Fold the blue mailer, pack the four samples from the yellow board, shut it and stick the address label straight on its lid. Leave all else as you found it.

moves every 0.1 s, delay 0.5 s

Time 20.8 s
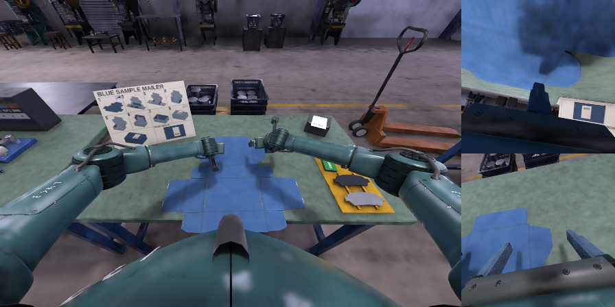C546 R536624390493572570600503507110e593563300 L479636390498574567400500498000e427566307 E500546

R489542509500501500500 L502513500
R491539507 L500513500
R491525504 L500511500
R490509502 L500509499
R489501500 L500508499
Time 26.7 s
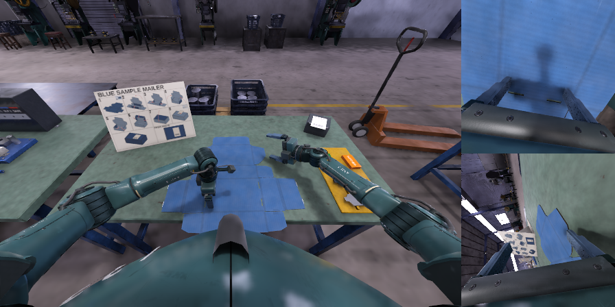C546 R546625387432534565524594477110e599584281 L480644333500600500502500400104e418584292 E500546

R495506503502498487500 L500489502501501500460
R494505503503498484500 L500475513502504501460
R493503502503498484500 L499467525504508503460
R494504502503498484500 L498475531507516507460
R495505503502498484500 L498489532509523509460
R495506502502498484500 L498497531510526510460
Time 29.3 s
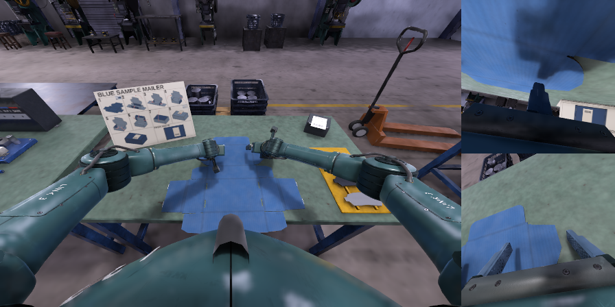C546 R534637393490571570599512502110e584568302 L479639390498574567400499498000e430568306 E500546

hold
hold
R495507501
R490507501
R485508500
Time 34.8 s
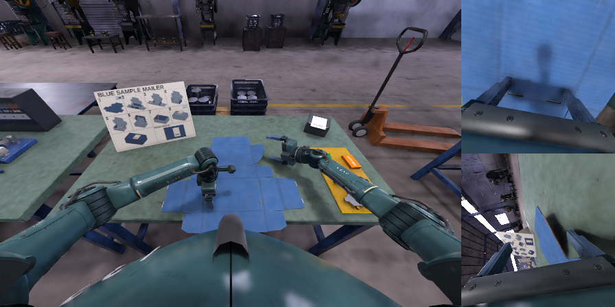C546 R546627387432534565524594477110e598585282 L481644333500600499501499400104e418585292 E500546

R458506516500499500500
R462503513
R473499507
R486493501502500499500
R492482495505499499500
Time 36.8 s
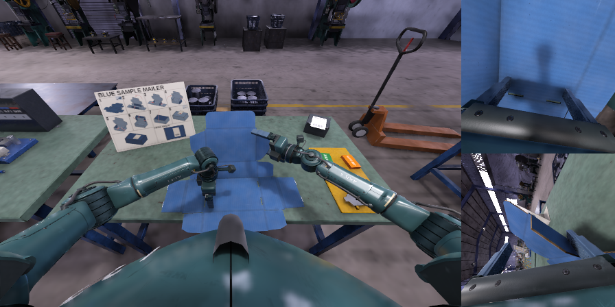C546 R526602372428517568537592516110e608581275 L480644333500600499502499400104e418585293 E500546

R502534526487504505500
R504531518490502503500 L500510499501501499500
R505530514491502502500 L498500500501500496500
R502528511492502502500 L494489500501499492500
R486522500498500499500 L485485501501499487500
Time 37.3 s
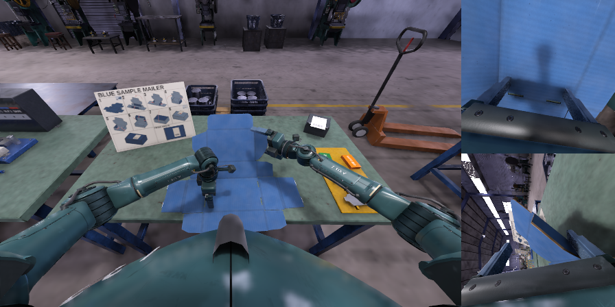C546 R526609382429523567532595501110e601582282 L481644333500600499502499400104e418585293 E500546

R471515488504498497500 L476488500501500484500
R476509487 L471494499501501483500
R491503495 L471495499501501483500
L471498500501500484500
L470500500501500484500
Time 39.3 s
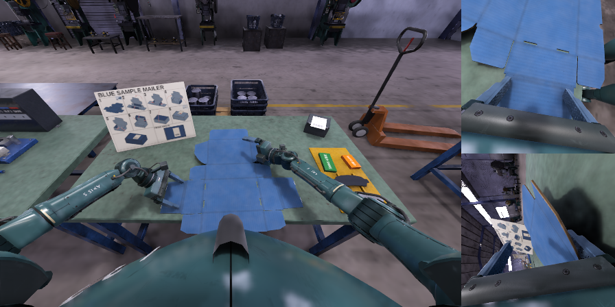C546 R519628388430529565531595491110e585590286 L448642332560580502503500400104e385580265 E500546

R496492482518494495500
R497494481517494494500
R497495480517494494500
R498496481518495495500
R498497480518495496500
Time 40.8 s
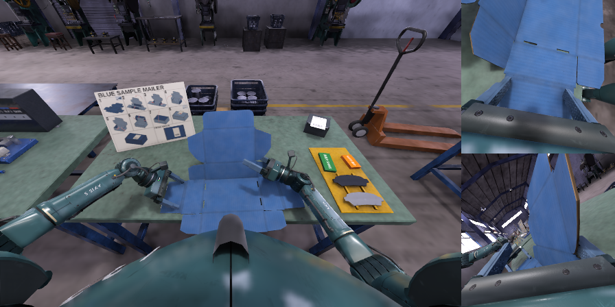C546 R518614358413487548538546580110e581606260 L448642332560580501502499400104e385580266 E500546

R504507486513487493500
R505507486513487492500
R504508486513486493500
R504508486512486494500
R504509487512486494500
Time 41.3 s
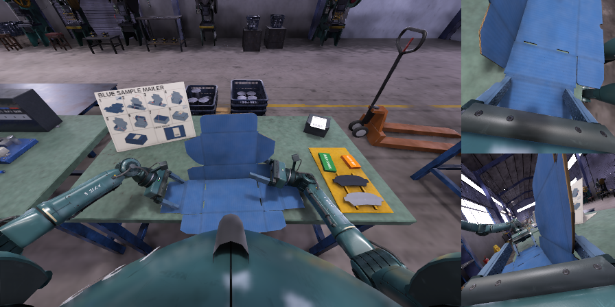C546 R520615349404483524521520596110e583604264 L448642332560580501502499400104e385580266 E500546

R504509488512486493500
R504509490513486492500
R504509491513487491500
R504510491512487491500
R505511491512488490500
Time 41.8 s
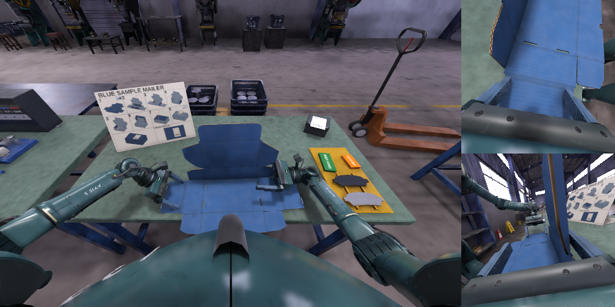C546 R523618341400492497498495600110e585600272 L448642332561580501502499400104e385580266 E500546

R505512492512489489500
R505512493512489489500
R505512494512489488500
R506512496512489488500
R506512497511489488500
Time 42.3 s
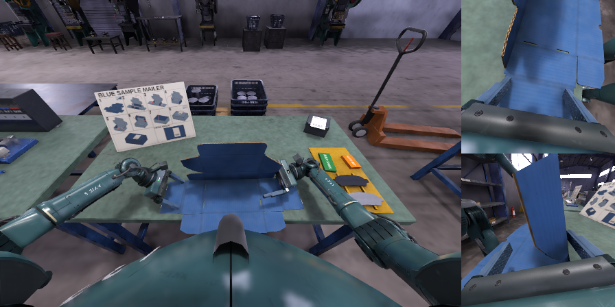C546 R525623335404509474473475593110e587595278 L448642332561580501502499400104e385580266 E500546

R506511498511489487500
R505511499510489487500
R505510501510490487500
R505510501510490486500
R505510501511491485500
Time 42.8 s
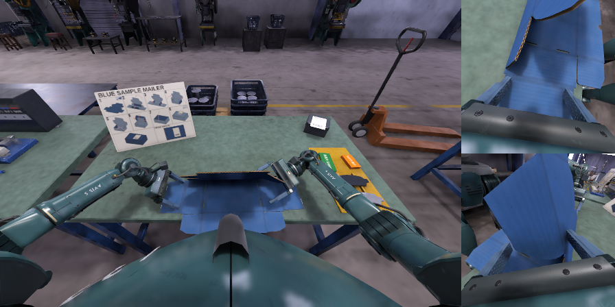C546 R528628331415535461449462577110e590592281 L448642332561580501502499400104e386580266 E500546

R504510502510491485500
R504510502509492486500
R502509501505495490500
hold
R500508499
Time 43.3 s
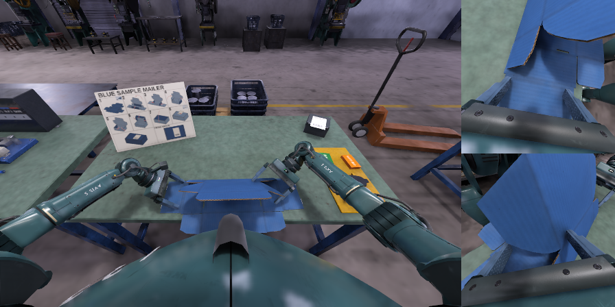C546 R532633330434561456427463558110e592588284 L448642332561580501502499400104e386580266 E500546

hold
hold
hold
hold
hold
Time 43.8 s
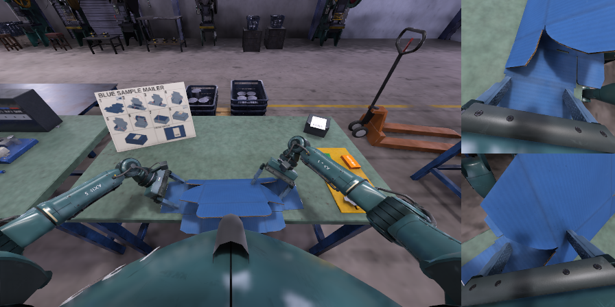C546 R533634331450577460416468544110e593585286 L448643333561580501502499400104e386580267 E500546

hold
hold
R499511496504499494500
R499514494508498491500
R498514493505498493500
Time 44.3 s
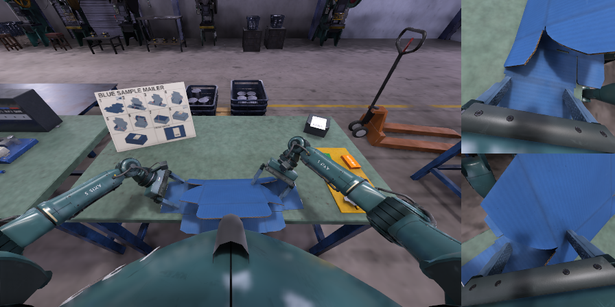C546 R533634330450577460416468544110e593585286 L448642333561580501502499400104e386580267 E500546

R498512493500499495500
hold
hold
hold
hold
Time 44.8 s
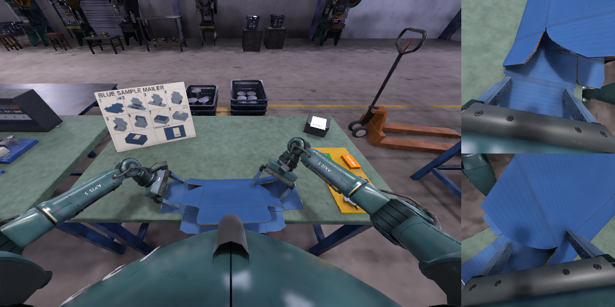C546 R533635330453582466415468541110e595585284 L448643333560580501502499400104e385580266 E500546

hold
hold
hold
R498509495497498497500
hold
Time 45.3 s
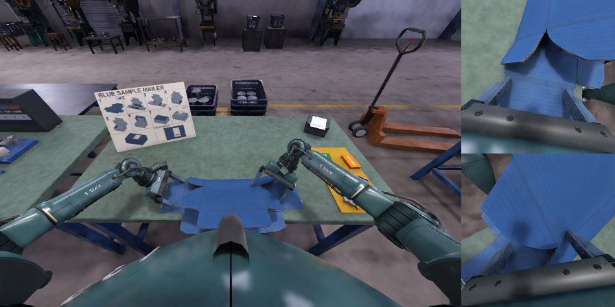C546 R533636330454583469415468541110e596585283 L448642332560580501502499400104e385580266 E500546

R498508496
R500494503
R503477513e494492514
R508466526
R512466534
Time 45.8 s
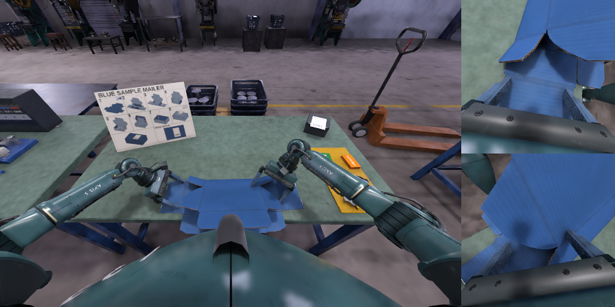C546 R533636330454583468414469541110e596586283 L448642332560580501502499400104e385580266 E500546

R524475529501499499500
R538483519502498499500
R547489508503498499500
R547490501504497499500
R540491486506496498500
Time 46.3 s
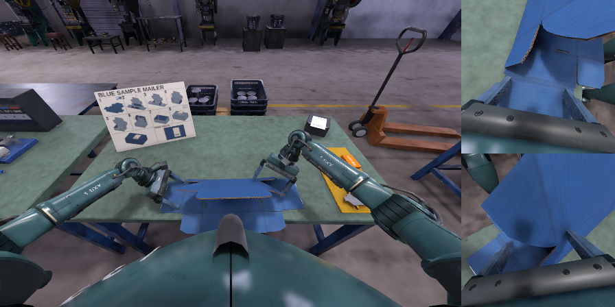C546 R535628334457583466413471541110e595582288 L448642332561580501502499400104e385580266 E500546

R531490472507495498500
R518493475505496498500
R506497489
R499500500
hold
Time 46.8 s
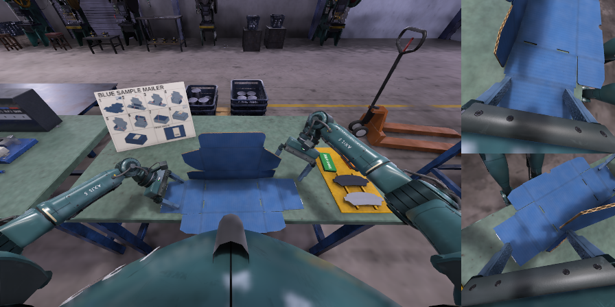C546 R554618342459586469411471536110e601574289 L448642332560580501502499400104e385580266 E500546

hold
hold
hold
R498501503
hold
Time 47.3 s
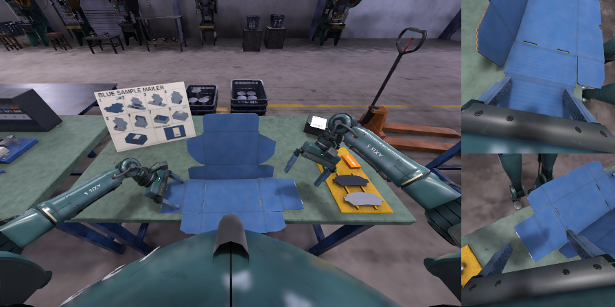C546 R563615334463589473409471530110e612572279 L448642332561580501502499400104e386580266 E500546

R499501502
hold
hold
R486499495507503502460 L499507500
R471497489513505504460e511508476 L500496497501499503460
R461497485516504505460e509510476 L506484486503501503460
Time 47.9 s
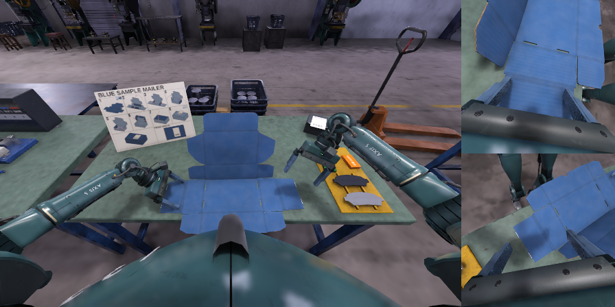C546 R563615334463589473409471530110e611572280 L448642332561580501502499400104e385580266 E500546

R457498487515502504460e502510485 L515474474506505502460
R453504493512499500460e490513501 L521481469512513503460
R450510500509495497460e476516517 L524493472517520505460
R449514507506493494460e466517527 L524502474519524506460
R452515509504492493460 L523503476519524506460
R453518512504491493460 L524503475519524505460
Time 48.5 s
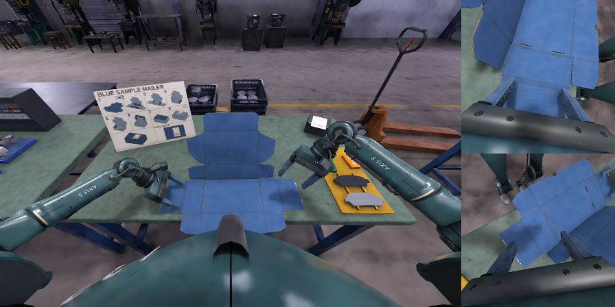C546 R551613329457590491412461528083e615574272 L450638328558581502500502400085e384578264 E500546

R456522515504490493460 L525502476519524505460
R458525519504489493466 L525503476519524506464
R463525519504490493500 L524503476520524506500
R477516513503494496500 L524503476519524506500
R492506505 L525502476519524506500
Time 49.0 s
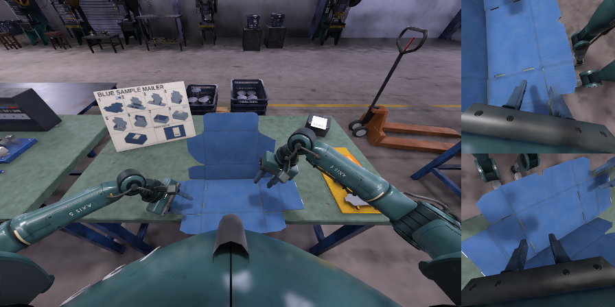C546 R525619330464593499407465514038e602582281 L462635314552585507463530412040e380575259 E500546

L525503476519523506500
R501501500500500500500 L525503476519523505500
L524502476519524505500
L523502478519523505500
L515501486512514504500
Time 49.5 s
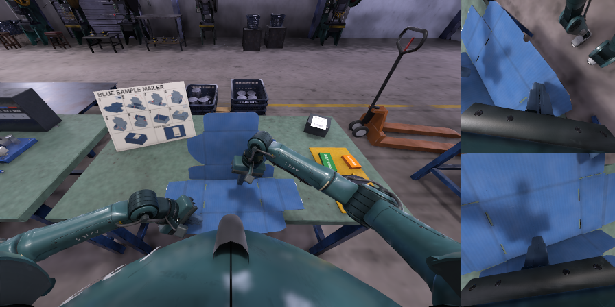C546 R508629338474597499403474498000e582584293 L475636301548586515428549451000e382579258 E500546

hold
L501500500500501500500
hold
hold
hold
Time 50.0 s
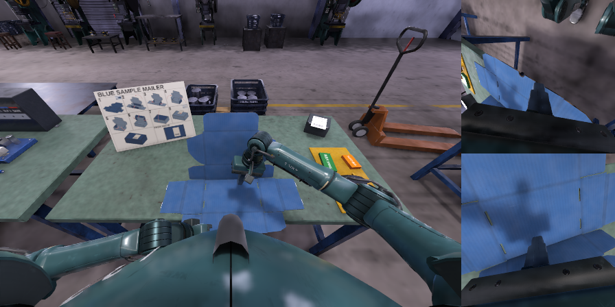C546 R508629338474597499403474497000e582584293 L487637289549584524413550502000e387586257 E500546

L499500500
R501500499
R501499498
hold
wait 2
R500521500 L502509499
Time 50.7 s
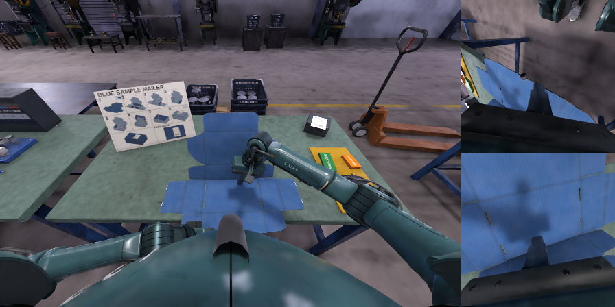C546 R508629338474597499403474498000e582584293 L488637289549584524413549504000e388587257 E500546

R501538500e495513490 L503518499
R501536499500499500500 L502523499500499500500
R500520500 L501522500
R500512500 L501522500
R500510500 L501520503
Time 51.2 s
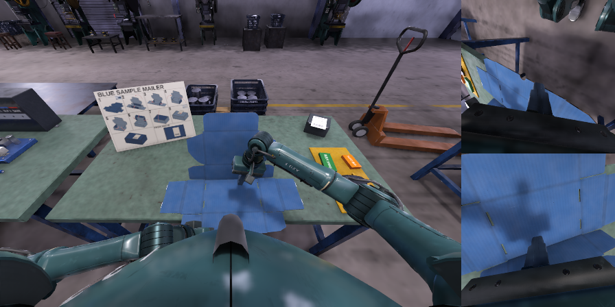C546 R508630337474597500403474497000e582584293 L488637289549584524413549504000e388587257 E500546

R500511500 L500512509
R500514500 L499502515
R500514500 L499491514
L500485508
L500480506
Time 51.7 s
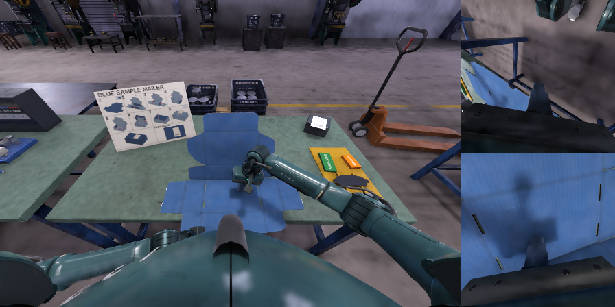C546 R508643337474597499403474497000e580588290 L489648289549584524413549504000e391590255 E500546

L500477508
L500474512
L500474516
R501514498 L500476521
L499480525
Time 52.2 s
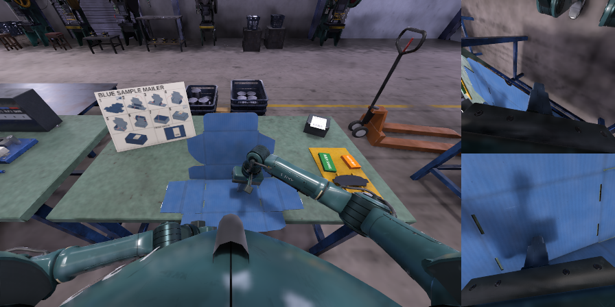C546 R508643338474597500404474496000e580588290 L488647293548584524413549504000e391590258 E500546

L496484529
L494488531
L502489531
L511489530
L511495528
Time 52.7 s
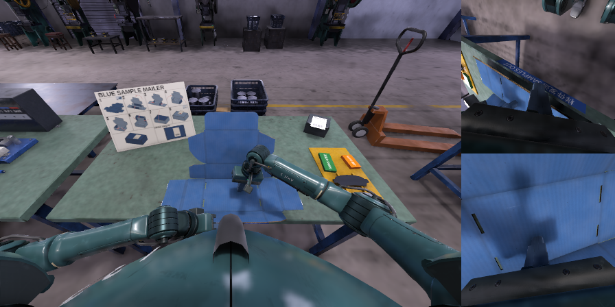C546 R508643339474596501404474497000e580588291 L488635299549584524413549504000e390587263 E500546

L504504527e510503509
L499509524e506503504
L499512520
L499515517
L499516513
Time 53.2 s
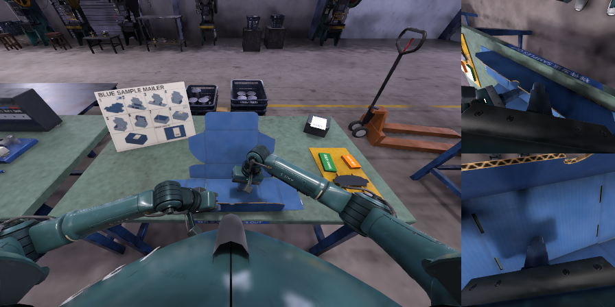C546 R508643338474596501404474497000e580588290 L490628312549584524413549504000e393584272 E500546

L499516510
L499515507
L499513505
L499512504
hold
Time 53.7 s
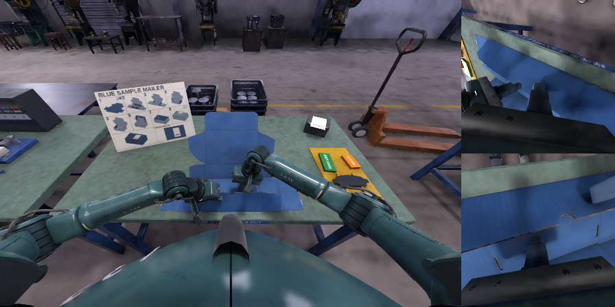C546 R508643338474596501404474496000e580588290 L490633322549584525413550504000e396585275 E500546

hold
hold
hold
hold
hold
